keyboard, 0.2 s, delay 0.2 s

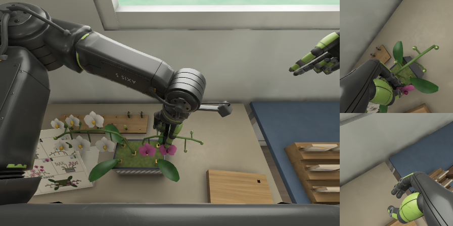R 364 249 336, -55 83 -2, 74 50 44, 25, tips 15 27 124, 23 67 125, 6 67 125, -10 40 66, -21 39 60. L -9 403 175, -22 84 -50, 9 -49 -87, 0, tips 13 -37 124, 23 -48 125, 7 -50 124, -10 -43 56, -22 -41 51. Base. Head 0 54. Camera 683, 0 81 58, 100 0 0

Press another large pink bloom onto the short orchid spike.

L> r1 s1 thumb 0 1 1 index 0 1 0 middle -1 2 -1
